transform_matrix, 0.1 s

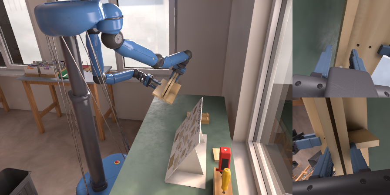R 608 38 991, -31 32 -89, 62 -64 -45, 36. L 518 126 919, 62 -65 -44, 32 -31 90, 40. Base. Camera -235 -1308 1648, 36 81 -46, 90 -43 -6
right matrix: 0.718 0.622 -0.313 0.608 0.696 -0.641 0.324 0.038 0.001 -0.450 -0.893 0.991; gripper: 0.036
left matrix: 0.715 0.315 0.624 0.518 0.699 -0.307 -0.646 0.126 -0.012 0.898 -0.440 0.919; gripper: 0.040
base: 0.000 0.000 0.000

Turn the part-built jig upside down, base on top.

right matrix: 0.718 0.618 -0.321 0.607 0.696 -0.636 0.334 0.038 0.002 -0.463 -0.886 0.996; gripper: 0.000
left matrix: 0.709 0.310 0.633 0.530 0.705 -0.305 -0.641 0.112 -0.006 0.901 -0.435 0.909
